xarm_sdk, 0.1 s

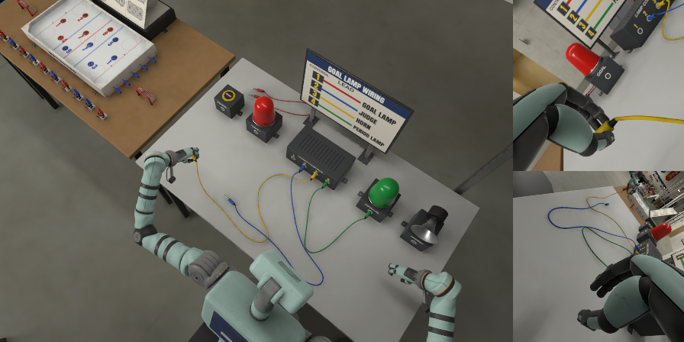R 519 -297 142, 4 1 -100, 0 100 1, 28, tips 13 19 104, 18 60 105, 4 60 106. L 409 601 114, 30 -1 -95, -93 22 -29, 10, tips 13 -29 103, 18 -51 105, 3 -52 105. Base. Camera 67 -72 1526, 30 28 -91, 64 -77 -3
right.set_servo_cartesian([519.4, -296.7, 142.1, 179.6, 2.5, -179.8])
right.set_gripper_position(298)
right.move_thumb(12.7, 18.9, 104.1)
right.move_index(17.7, 59.5, 105.3)
right.move_middle(3.9, 60.0, 105.6)
left.set_servo_cartesian([408.6, 601.2, 114.3, -162.8, 3.2, -102.2])
left.set_gripper_position(102)
left.move_thumb(12.6, -29.3, 103.3)
left.move_index(17.9, -50.7, 104.9)
left.move_middle(3.4, -52.4, 104.6)
base.move(0.0, 0.0, 0.0)

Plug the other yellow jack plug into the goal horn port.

right.set_servo_cartesian([519.4, -296.7, 142.0, 179.6, 2.5, -179.8])
right.set_gripper_position(299)
right.move_thumb(12.6, 18.9, 104.1)
right.move_index(17.7, 58.8, 105.3)
right.move_middle(4.3, 60.0, 105.5)
left.set_servo_cartesian([425.9, 559.0, 132.7, -155.9, 2.8, -106.6])
left.set_gripper_position(0)
left.move_thumb(13.6, -38.0, 100.6)
left.move_index(17.4, -43.5, 102.6)
left.move_middle(3.4, -50.3, 103.8)
base.move(-0.1, 0.0, 0.0)
